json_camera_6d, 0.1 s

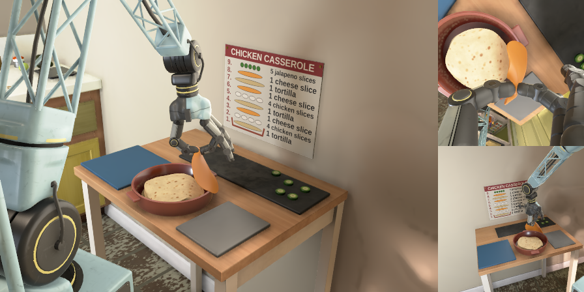R -63 22 1184, 11 91 40, 99 -9 -8, 1, tips 0 -5 157, 30 95 176, 0 19 159, -30 95 176. Base. Camera 1496, 2 -92 -40
{"arm": {"position": [-0.063, 0.022, 1.184], "rotation": [0.040, -0.402, 0.915, 0.993, -0.086, -0.082], "gripper": 0.001, "thumb": [0.000, -0.005, 0.157], "index": [0.030, 0.095, 0.176], "middle": [0.000, 0.019, 0.159], "ring": [-0.030, 0.095, 0.176]}, "base": [0.000, 0.000, 0.000]}

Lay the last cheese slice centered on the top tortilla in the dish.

{"arm": {"position": [-0.093, 0.040, 1.193], "rotation": [0.041, -0.400, 0.916, 0.994, -0.079, -0.079], "gripper": 0.000, "thumb": [0.000, -0.002, 0.155], "index": [0.030, 0.095, 0.176], "middle": [0.000, 0.014, 0.156], "ring": [-0.030, 0.095, 0.176]}, "base": [0.000, 0.000, 0.000]}
